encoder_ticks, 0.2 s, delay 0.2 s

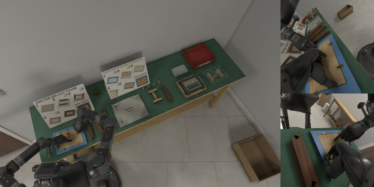R joints 62 32 -82 71 108 -75 -94, 431 -130 13, 0 0 -100, -55 83 0, 0, tips 18 35 107, 19 53 107, 6 45 63, -10 43 56, -22 42 51. L joints 57 37 -84 102 77 -48 -27, 369 31 25, 0 0 -100, -6 100 0, 68, tips 16 10 123, 15 -102 125, 6 -44 74, -10 -40 66, -21 -39 60. Torso joints 390. Base. Camera -244 -359 1709, 41 -21 -89, -43 -90 1
2756,2416,1113,2859,3278,1199,981,0,18,35,107,19,53,107,6,45,63,-10,43,56,-22,42,51,2696,2464,1087,3211,2924,1507,1739,68,16,10,123,15,-102,125,6,-44,74,-10,-40,66,-21,-39,60,390,0,0,2048

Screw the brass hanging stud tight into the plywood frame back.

2723,2535,1105,3036,3187,1458,1368,0,20,55,94,23,37,97,6,46,63,-10,42,57,-21,41,52,2687,2460,1077,3196,2907,1509,1745,53,19,9,123,13,-92,127,7,-44,74,-10,-40,67,-21,-39,60,391,0,0,2048
